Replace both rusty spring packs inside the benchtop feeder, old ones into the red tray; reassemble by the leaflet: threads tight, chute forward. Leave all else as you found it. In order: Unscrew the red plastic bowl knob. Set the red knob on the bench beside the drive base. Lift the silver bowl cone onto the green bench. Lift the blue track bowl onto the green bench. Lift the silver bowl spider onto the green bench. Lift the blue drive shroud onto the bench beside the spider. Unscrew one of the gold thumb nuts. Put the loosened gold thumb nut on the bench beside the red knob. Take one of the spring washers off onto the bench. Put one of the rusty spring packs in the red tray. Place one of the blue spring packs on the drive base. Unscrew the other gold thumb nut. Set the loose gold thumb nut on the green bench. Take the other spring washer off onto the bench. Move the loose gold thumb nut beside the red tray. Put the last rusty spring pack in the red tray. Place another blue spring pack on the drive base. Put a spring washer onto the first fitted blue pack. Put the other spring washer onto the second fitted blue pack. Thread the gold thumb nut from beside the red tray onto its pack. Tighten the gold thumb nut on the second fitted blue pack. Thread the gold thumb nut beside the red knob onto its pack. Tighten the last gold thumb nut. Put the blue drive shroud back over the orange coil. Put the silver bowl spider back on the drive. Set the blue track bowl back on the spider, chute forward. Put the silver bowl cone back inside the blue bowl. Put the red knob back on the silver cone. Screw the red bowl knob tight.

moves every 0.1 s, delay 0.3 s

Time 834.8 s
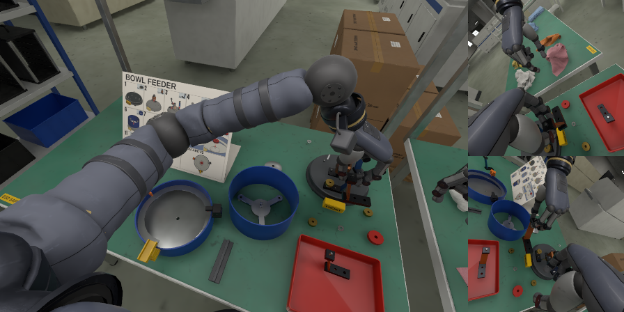C548 R600578291500600501446500584023t515521624i515574626m506544574r490540566l479540559e634548198 L558586307500600501405500532014t515468624i523439625m507438624r490457556l478458551e465572329 E520548

R509495494499499500500 L489538448499525500500
R503498499 L490544457499521500500
L493545471499514500500
L497539485499507500500
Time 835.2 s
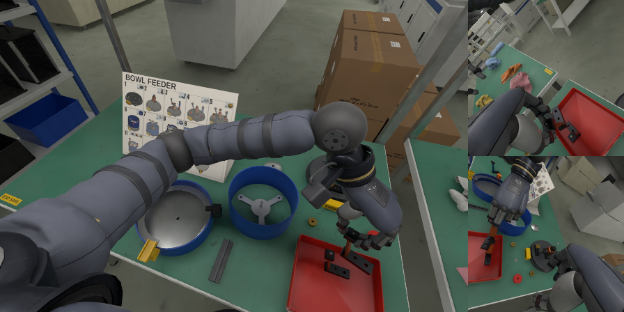C548 R608572286500600500444500583023t515521624i515574626m506544574r490540566l479540559e633547193 L552598282500600501426500567014t515468624i523439625m507438624r490457556l478458551e468581325 E520548

L499524495
L499508498500501500500
hold
L500499500
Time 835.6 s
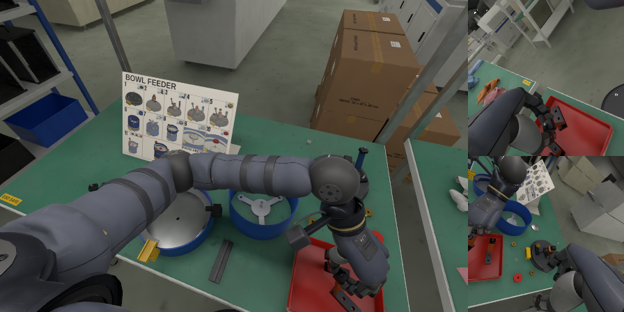C548 R608572286500600500443500582023t515521624i515574626m506544574r490540566l479540559e633547193 L551614274500600500436500577014t515468624i523439625m507438624r490457556l478458551e467590320 E520548

L500501500499499500500
L500511500498498501500
L499521501497497501500
L499525501497497501500
